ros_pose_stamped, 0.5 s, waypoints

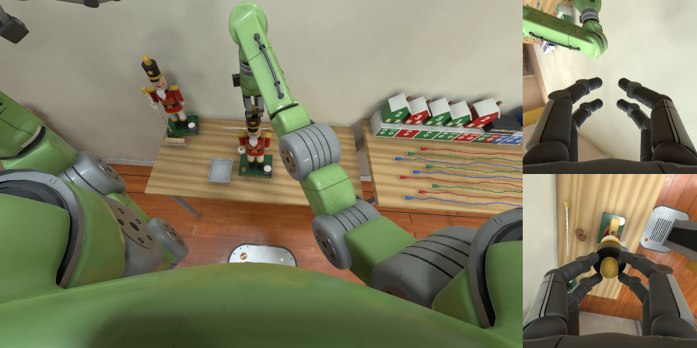R 571 73 426, 1 1 -100, -96 -27 -2, 28, tips 18 -23 147, 18 21 147, -18 20 147, -18 -20 147. L 433 237 822, 73 -61 -30, 67 72 19, 22, tips 18 19 146, 18 -19 147, -18 -18 146, -18 19 147. Base. Camera 94 7 927, 43 3 -90, 8 -100 0
right_pose: {position: {x: 0.5711, y: 0.0732, z: 0.4262}, orientation: {x: -0.796, y: 0.605, z: -0.003, w: 0.007}}
right_gripper: {position: 0.0282}
right_thumb: {thumb_x: 0.0182, thumb_y: -0.0228, thumb_z: 0.1467}
right_index: {index_x: 0.0184, index_y: 0.0214, index_z: 0.1471}
right_middle: {middle_x: -0.0184, middle_y: 0.0201, middle_z: 0.1467}
right_ring: {ring_x: -0.0184, ring_y: -0.0199, ring_z: 0.1470}
left_pose: {position: {x: 0.4327, y: 0.2375, z: 0.8215}, orientation: {x: 0.350, y: 0.726, z: -0.142, w: 0.574}}
left_gripper: {position: 0.0219}
left_thumb: {thumb_x: 0.0183, thumb_y: 0.0191, thumb_z: 0.1465}
left_index: {index_x: 0.0184, index_y: -0.0189, index_z: 0.1465}
left_middle: {middle_x: -0.0184, middle_y: -0.0185, middle_z: 0.1460}
left_ring: {ring_x: -0.0184, ring_y: 0.0191, ring_z: 0.1467}
base: {forward: 0.0000, left: 0.0000, turn_left: 0.000}

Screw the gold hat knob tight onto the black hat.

right_pose: {position: {x: 0.5715, y: 0.0723, z: 0.4250}, orientation: {x: -0.979, y: 0.205, z: -0.001, w: 0.004}}
right_gripper: {position: 0.0180}
right_thumb: {thumb_x: 0.0182, thumb_y: -0.0183, thumb_z: 0.1472}
right_index: {index_x: 0.0184, index_y: 0.0163, index_z: 0.1472}
right_middle: {middle_x: -0.0184, middle_y: 0.0166, middle_z: 0.1468}
right_ring: {ring_x: -0.0184, ring_y: -0.0155, ring_z: 0.1468}
left_pose: {position: {x: 0.4332, y: 0.2378, z: 0.8205}, orientation: {x: 0.349, y: 0.727, z: -0.143, w: 0.574}}
left_gripper: {position: 0.0223}
left_thumb: {thumb_x: 0.0183, thumb_y: 0.0198, thumb_z: 0.1465}
left_index: {index_x: 0.0184, index_y: -0.0195, index_z: 0.1457}
left_middle: {middle_x: -0.0184, middle_y: -0.0190, middle_z: 0.1453}
left_ring: {ring_x: -0.0184, ring_y: 0.0200, ring_z: 0.1453}
base: {forward: 0.0005, left: 0.0000, turn_left: 0.000}
